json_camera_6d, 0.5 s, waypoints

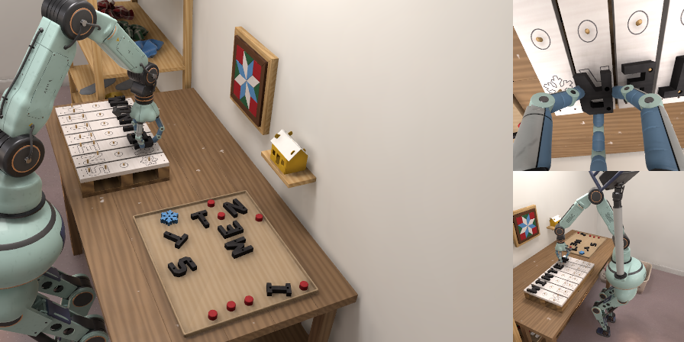R -379 -107 1741, -10 81 58, 20 -56 81, 42, tips 0 -30 147, 25 15 147, -24 14 146. Base. Camera 1077, 9 -81 -58
{"arm": {"position": [-0.379, -0.107, 1.741], "rotation": [-0.974, -0.195, 0.111, 0.203, -0.556, 0.806], "gripper": 0.042, "thumb": [0.000, -0.030, 0.147], "index": [0.025, 0.015, 0.147], "middle": [-0.024, 0.014, 0.146]}, "base": [0.000, 0.000, 0.000]}

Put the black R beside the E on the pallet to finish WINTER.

{"arm": {"position": [-0.378, -0.105, 1.745], "rotation": [-0.976, -0.202, 0.085, 0.187, -0.563, 0.805], "gripper": 0.028, "thumb": [0.000, -0.020, 0.143], "index": [0.013, 0.005, 0.143], "middle": [-0.015, 0.007, 0.142]}, "base": [0.000, 0.000, 0.000]}
